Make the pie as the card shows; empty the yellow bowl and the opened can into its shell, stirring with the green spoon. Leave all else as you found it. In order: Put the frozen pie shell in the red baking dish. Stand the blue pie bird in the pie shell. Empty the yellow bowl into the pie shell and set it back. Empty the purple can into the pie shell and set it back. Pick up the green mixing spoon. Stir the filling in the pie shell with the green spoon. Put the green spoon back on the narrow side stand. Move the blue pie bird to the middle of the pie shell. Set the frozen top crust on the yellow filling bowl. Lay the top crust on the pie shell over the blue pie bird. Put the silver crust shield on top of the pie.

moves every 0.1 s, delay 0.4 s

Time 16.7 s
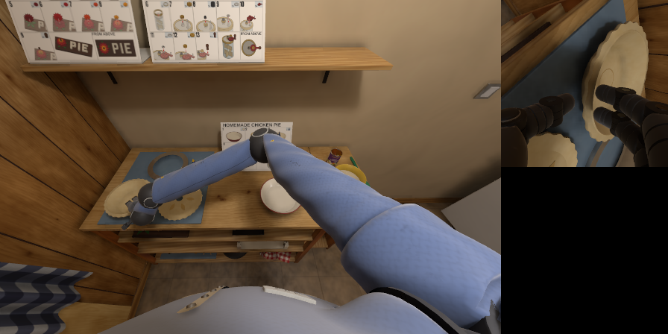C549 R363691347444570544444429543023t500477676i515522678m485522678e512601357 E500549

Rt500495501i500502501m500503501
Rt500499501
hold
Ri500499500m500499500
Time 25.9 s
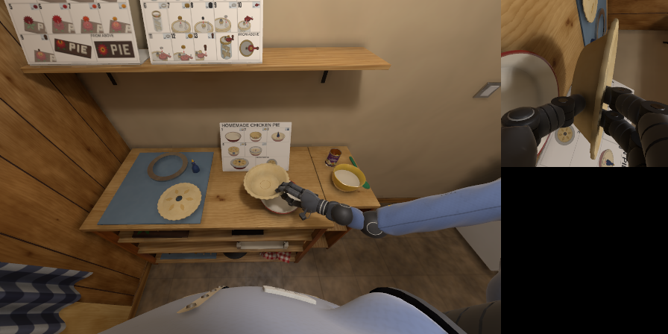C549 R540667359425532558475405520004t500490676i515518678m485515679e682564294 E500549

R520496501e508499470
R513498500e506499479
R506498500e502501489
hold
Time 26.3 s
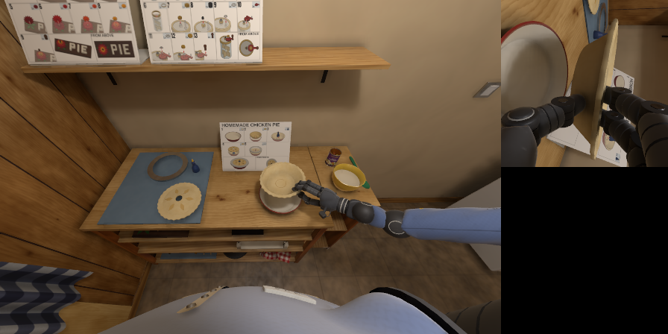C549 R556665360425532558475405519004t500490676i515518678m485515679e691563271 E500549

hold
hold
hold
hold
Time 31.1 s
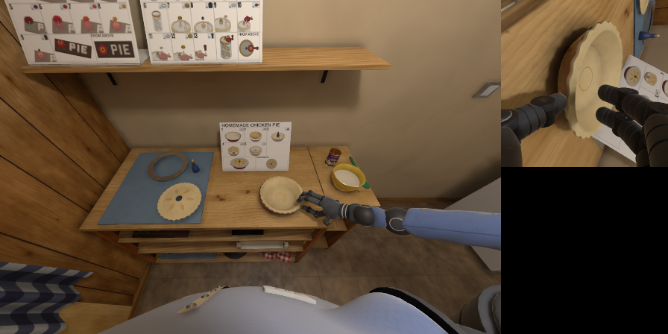C549 R563687355433554551457416533034t500469676i515525678m485526678e692569266 E500549

R508491492t500496501i500508501m500508501
R509480491499500498500t500493500i500509500m500509500
R506469493497500496500m500507500
R503465496496500494500
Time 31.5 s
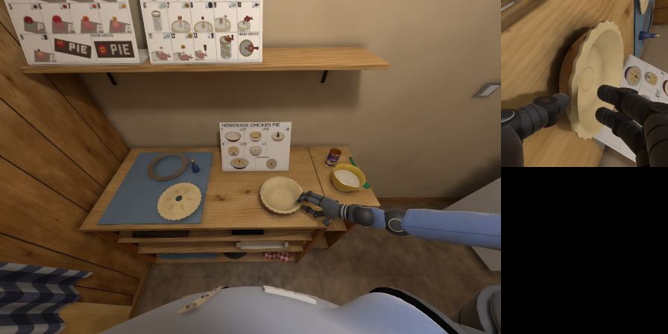C549 R564687354433554551457416533032t500471676i515525678m485526678e692569266 E500549

R502467498496500494500t500499500
R501479498
hold
R499498500
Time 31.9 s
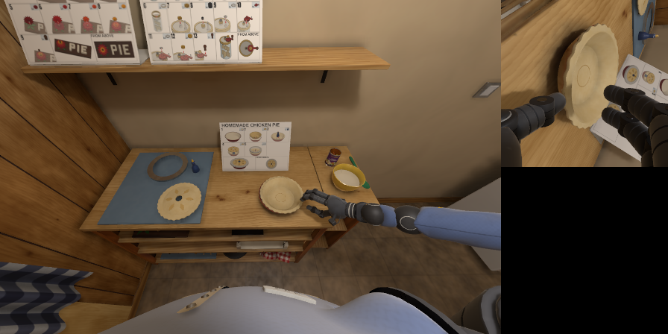C549 R567677352436559549453419536047t500464676i515534678m485534678e694563256 E500549

hold
R497499500
R490499502500499498500
R480498507501498496500
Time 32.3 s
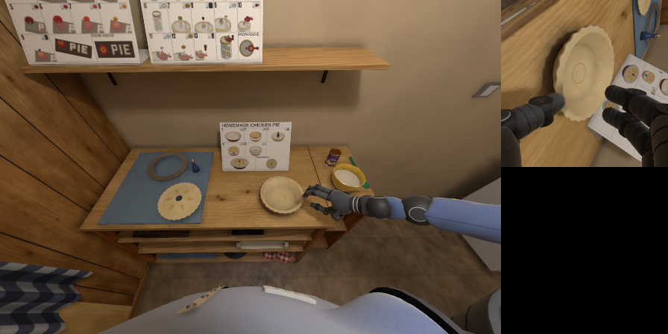C549 R568672352438562548451422538048t500464676i515534678m485534678e695561253 E500549

R465498514502496493500e491505545
R453499520502495491500e485509562
R445498524502495489500e479520567
R441499524502494488500e474532565
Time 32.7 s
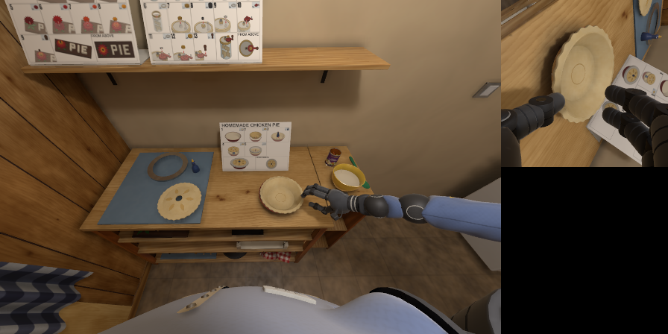C549 R564672354439563547448423537048t500464676i515534678m485534678e694562259 E500549

R443497522502494488500e471537560
R446497521502494489500e466529562
R449497520502494490500e461514566
R449497521502494490500e455505569
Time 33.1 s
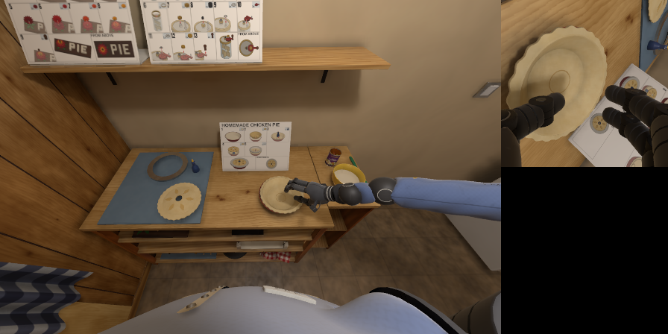C549 R543672362445571545435430530048t500464676i515534678m485534678e685570286 E500549

R449498521502494490500e451502567
R449498521501494490500e446498566
R450498519501494490500e443493562
R450497520501494490500e439491558
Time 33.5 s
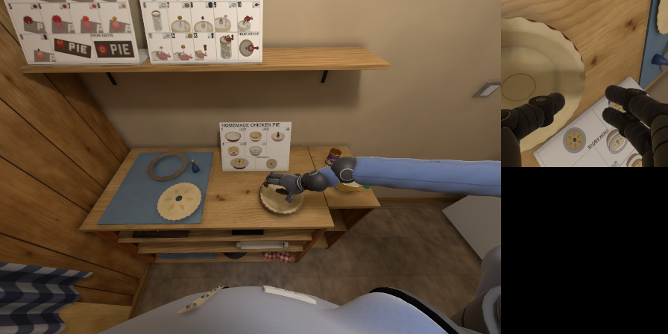C549 R521672371452577542423440521048t500464676i515534678m485534678e668579314 E500549

R450498520501494490500e437489554
R450498520500494490500
R449498520500493490500
R447498521500493490500e430487540
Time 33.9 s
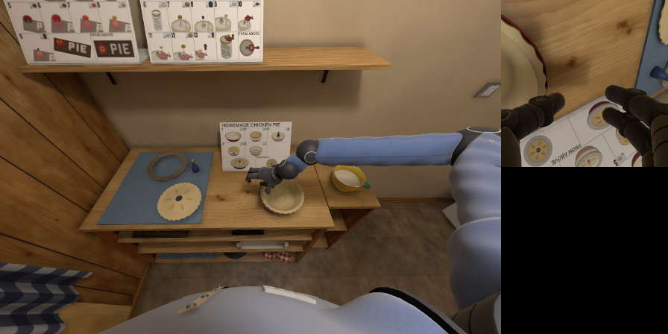C549 R501672380459582539414451512048t500464676i515534678m485534678e644577341 E500549

R445498522500493490500e427485536
R443498523500492489500e424485532
R442498523500492489500e422487526
R441498524500491489500e420490520
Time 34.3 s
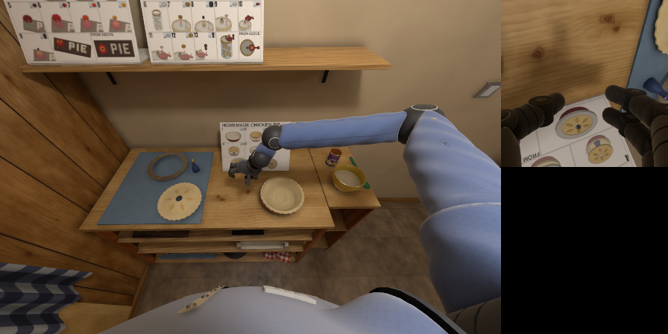C549 R480672389466587536407463503048t500464676i515534678m485534678e615572360 E500549

R441497525500491490500e422488515
R441498524499491490500
R441498523499492490500
R443497523499492491500
